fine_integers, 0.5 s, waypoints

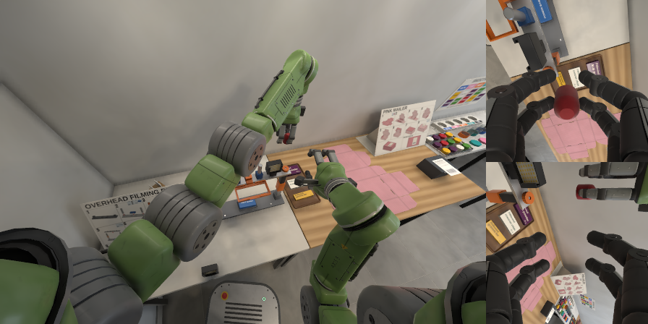R 458 -197 1250, 87 -1 -50, 50 2 87, 45, tips 18 -31 147, 18 31 147, -18 31 147, -18 -30 147. L 623 -118 1209, -1 1 -100, 100 1 -1, 25, tips 18 20 146, 18 -20 147, -18 -21 146, -18 21 147. Base. Camera 110 5 1668, 63 4 -77, 7 -100 0
45770,-19697,124964,15660,15934,8951,4538,1849,-3063,14670,1842,3075,14692,-1842,3058,14695,-1842,-3018,14656,62277,-11844,120946,-22079,-22213,35,2452,1829,2015,14614,1842,-2037,14681,-1842,-2078,14644,-1842,2110,14670,0,0,0

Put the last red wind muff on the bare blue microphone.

45706,-19876,124978,15648,15930,8963,4560,1850,-3005,14666,1842,3084,14686,-1842,3096,14686,-1842,-3028,14650,62150,-11970,120960,-22068,-22210,20,2454,1829,2031,14618,1842,-2025,14701,-1842,-1179,14444,-1842,1259,14466,-7560,-7697,2563
